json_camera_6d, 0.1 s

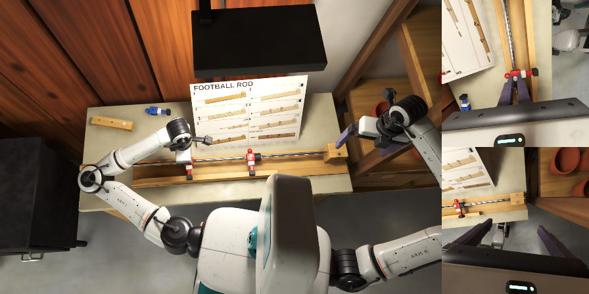R 437 4 970, 0 34 94, 98 18 -6, 128. L -124 40 1161, 0 34 94, 7 94 -34, 11. Base. Camera 1216, 0 -34 -94
{"right": {"position": [0.437, 0.004, 0.970], "rotation": [0.190, -0.923, 0.334, 0.982, 0.179, -0.063], "gripper": 0.128}, "left": {"position": [-0.124, 0.040, 1.161], "rotation": [0.998, -0.063, 0.022, 0.066, 0.937, -0.343], "gripper": 0.011}, "base": [0.000, 0.000, 0.000]}

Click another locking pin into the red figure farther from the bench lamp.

{"right": {"position": [0.437, 0.004, 0.970], "rotation": [0.190, -0.923, 0.334, 0.982, 0.179, -0.064], "gripper": 0.128}, "left": {"position": [-0.124, 0.042, 1.167], "rotation": [0.998, -0.063, 0.021, 0.067, 0.937, -0.342], "gripper": 0.000}, "base": [0.000, 0.000, 0.000]}
